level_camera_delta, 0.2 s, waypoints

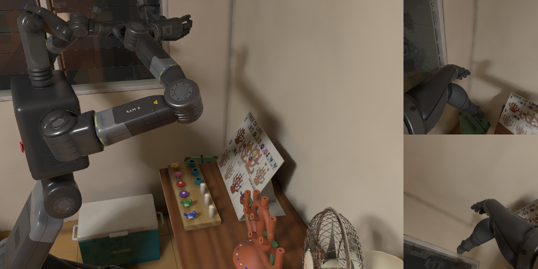R -103 264 1317, -3 -6 100, 100 6 3, 96, tips 15 -12 123, 21 106 124, 4 106 125, -13 107 122, -28 104 102. L -281 397 1494, 75 66 -5, -33 31 -89, 96, tips 15 12 123, 21 -106 124, 4 -106 125, -13 -107 122, -28 -104 102. Base. Camera 971, 0 49 87, 100 -1 0

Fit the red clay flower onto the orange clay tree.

R501499496500500500500 L500499497501500500500 B499529521
